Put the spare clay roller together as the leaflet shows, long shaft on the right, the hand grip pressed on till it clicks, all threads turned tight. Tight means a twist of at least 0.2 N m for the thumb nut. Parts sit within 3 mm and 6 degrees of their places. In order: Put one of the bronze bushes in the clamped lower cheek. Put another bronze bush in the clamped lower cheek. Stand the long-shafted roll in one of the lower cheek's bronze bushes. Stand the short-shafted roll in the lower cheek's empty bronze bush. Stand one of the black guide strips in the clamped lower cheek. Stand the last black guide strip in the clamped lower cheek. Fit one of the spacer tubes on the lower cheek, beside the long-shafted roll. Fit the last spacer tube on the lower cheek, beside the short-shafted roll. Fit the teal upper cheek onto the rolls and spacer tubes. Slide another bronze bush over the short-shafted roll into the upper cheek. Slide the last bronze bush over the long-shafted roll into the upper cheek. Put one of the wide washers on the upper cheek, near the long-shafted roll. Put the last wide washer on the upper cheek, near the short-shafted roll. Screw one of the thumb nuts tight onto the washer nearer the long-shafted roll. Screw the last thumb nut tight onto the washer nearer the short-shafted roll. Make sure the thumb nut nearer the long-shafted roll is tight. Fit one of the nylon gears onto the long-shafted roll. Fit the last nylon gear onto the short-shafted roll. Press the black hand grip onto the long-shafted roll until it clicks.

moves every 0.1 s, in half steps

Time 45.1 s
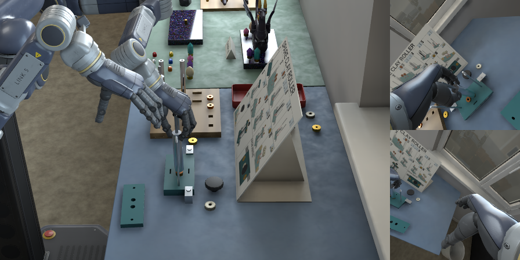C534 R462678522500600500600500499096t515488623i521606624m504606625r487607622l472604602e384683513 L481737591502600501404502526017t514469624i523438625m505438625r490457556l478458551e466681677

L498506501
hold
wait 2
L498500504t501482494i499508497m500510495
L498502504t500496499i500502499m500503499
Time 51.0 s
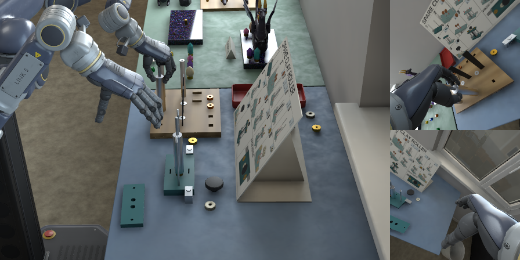C534 R462678522500600500600500499096t515488623i521606624m504606625r487607622l472604602e384683513 L466740672501599517400501500020t515473625i524438626m506438626r490460566l478461559e451673739

Lt502478493i498510496m499508496r500500497l501500498
Lt503473491i498511496m499509495
Lt502479493i499509496m500507496r500500497l501499497
L498494501i498510496m500508496r500500497
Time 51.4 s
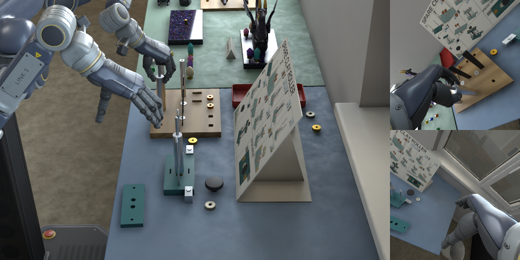C534 R462678522500600500600500499096t515488623i521606624m504606625r487607622l472604602e384683513 L466740672501599517400501500017t515470624i524438626m506438625r490460563l479460557e451673739

L498486501t502480493i498511496m500509496l501500498
L498478501t502480493r500500497l500500498
L498474501t502479493i498512496l500500498
L495474489t502478492i498513496m499511495r500499497l500500498
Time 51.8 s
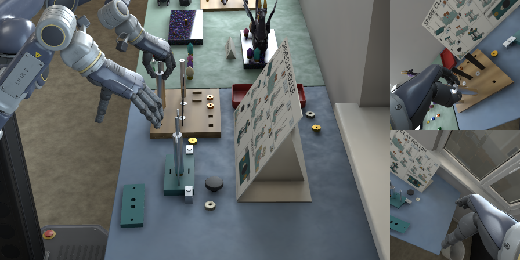C534 R462678522500600500600500499096t515488623i521606624m504606625r487607622l472604602e384683513 L466737672501599517400501500017t515470624i524438625m506437625r490460560l479460554e450671740

L490480469t503475490i498514495m499512494l500499498
L488482442t503474490i498515495m499513494r500499498l500499498e548494429
L486476417l500499498e554468397
L490468403r500499499e545452383
